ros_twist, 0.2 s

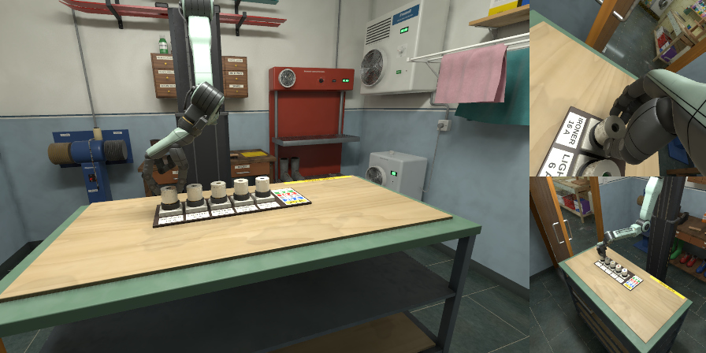R 533 -164 91, 1 0 -100, -19 -98 0, 33, tips 18 29 148, 31 82 149, 8 81 150, -14 51 67. Base. Camera 1236 -121 300, -91 31 -27, 32 95 -2

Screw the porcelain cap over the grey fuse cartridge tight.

twist: {linear: {x: 0.000, y: 0.001, z: -0.002}, angular: {x: -0.02, y: 0.00, z: -1.08}}
gripper: {position: 0.019}
thumb: {thumb_x: 0.000, thumb_y: 0.000, thumb_z: 0.000}
index: {index_x: 0.000, index_y: 0.000, index_z: 0.000}
middle: {middle_x: 0.000, middle_y: 0.000, middle_z: 0.000}
ring: {ring_x: 0.000, ring_y: 0.000, ring_z: 0.000}
cmd_vel: {linear: {x: 0.000, y: 0.000}, angular: {z: 0.00}}
